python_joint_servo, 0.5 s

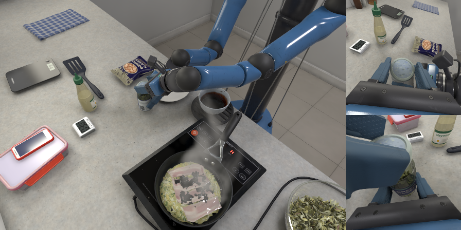R joints -13 29 90 -13 -64 -167, 756 -103 55, 83 -1 -56, -1 -100 0, 56. L joints -12 60 49 49 -81 121, 757 -94 155, 20 -81 -55, -97 -24 0, 59. Torso joints 598. Camera 1065 427 713, -41 -48 -78, -76 65 1
right.servo_j([-0.230, 0.508, 1.571, -0.226, -1.124, -2.906])
right.gripper.move(0.056)
left.servo_j([-0.202, 1.051, 0.859, 0.864, -1.417, 2.106])
left.gripper.move(0.059)
torso.move(0.598)

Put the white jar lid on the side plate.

right.servo_j([-0.197, 0.570, 1.467, -0.225, -1.082, -2.902])
right.gripper.move(0.046)
left.servo_j([-0.143, 0.955, 1.067, 0.875, -1.523, 2.162])
left.gripper.move(0.049)
